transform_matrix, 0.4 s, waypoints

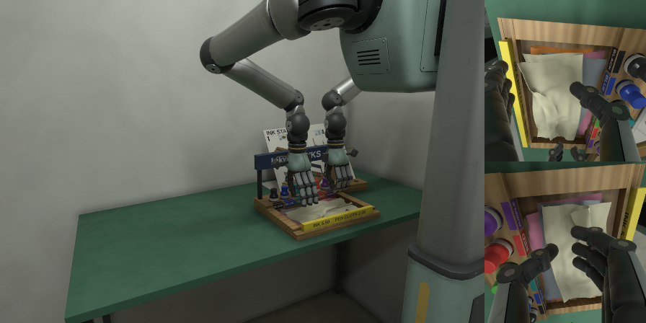R 384 -98 94, -8 0 -100, -100 0 8, 16, tips 0 -18 145, 23 16 146, 0 16 146, -23 16 146. L 367 89 110, 1 0 -100, 100 -1 1, 73, tips 0 15 146, 23 -76 146, 0 -76 146, -23 -76 146. Base. Camera -445 653 490, 88 -40 -26, -42 -91 -3
right matrix: 0.002 -0.997 -0.081 0.384 -1.000 -0.003 0.002 -0.098 -0.002 0.081 -0.997 0.094; gripper: 0.016; thumb: 0.000 -0.018 0.145; index: 0.023 0.016 0.146; middle: 0.000 0.016 0.146; ring: -0.023 0.016 0.146
left matrix: 0.009 1.000 0.010 0.367 1.000 -0.009 0.002 0.089 0.002 0.010 -1.000 0.110; gripper: 0.073; thumb: 0.000 0.015 0.146; index: 0.023 -0.076 0.146; middle: 0.000 -0.076 0.146; ring: -0.023 -0.076 0.146
base: 0.000 0.000 0.000

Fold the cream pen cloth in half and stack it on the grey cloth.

right matrix: 0.002 -0.996 -0.087 0.387 -1.000 -0.003 0.001 -0.089 -0.002 0.087 -0.996 0.082; gripper: 0.017; thumb: 0.000 -0.019 0.145; index: 0.023 0.017 0.146; middle: 0.000 0.017 0.146; ring: -0.023 0.017 0.146
